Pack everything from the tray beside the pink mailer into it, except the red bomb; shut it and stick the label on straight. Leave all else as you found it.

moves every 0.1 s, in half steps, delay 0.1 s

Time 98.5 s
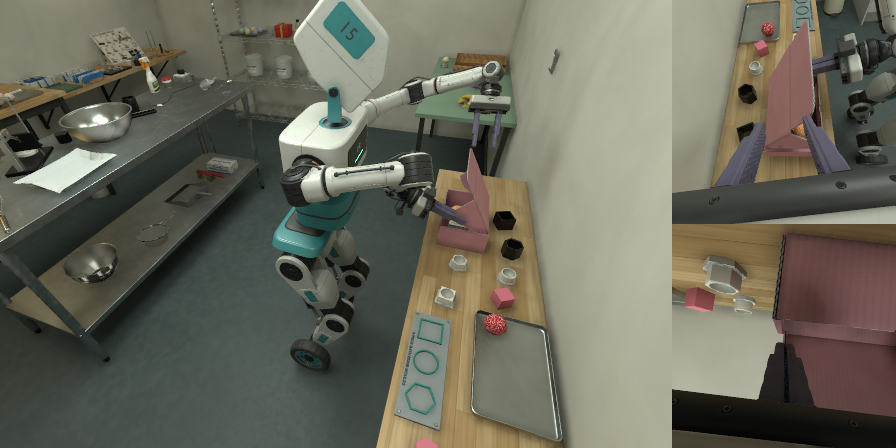C541 R603683462587534464539498592002e545611429 L626641513482576437404500527054e576619593

L481500431502512498500e518490459
L474512443e504498492
L471522471
L474534499
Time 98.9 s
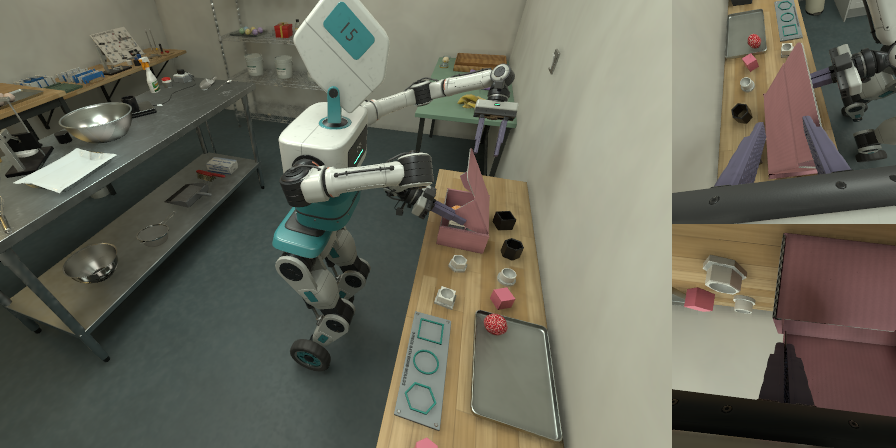C541 R603683462587534464539498592002e545611429 L621641500478577440406500535054e581617583

L472540511
L472548511
L478554509
L486558507
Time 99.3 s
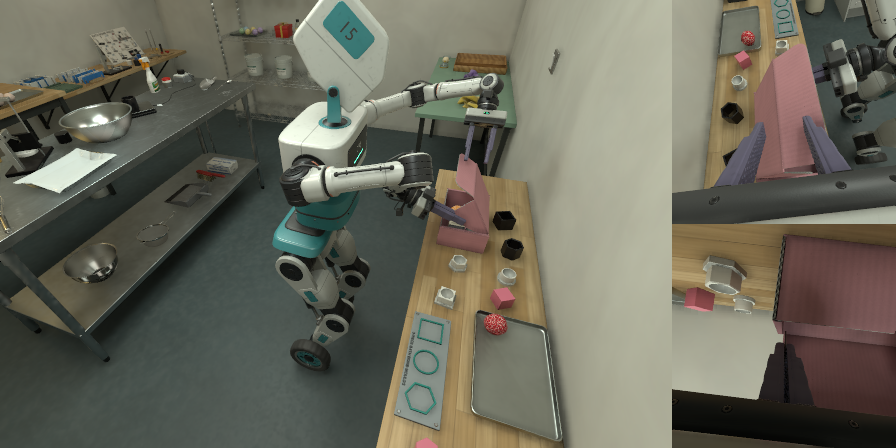C541 R603683462587533464539498592002e545611430 L615649501478576439406500535054e578621590

L498558502
L508556498
L522550493
R500502500502500502520 L528542491
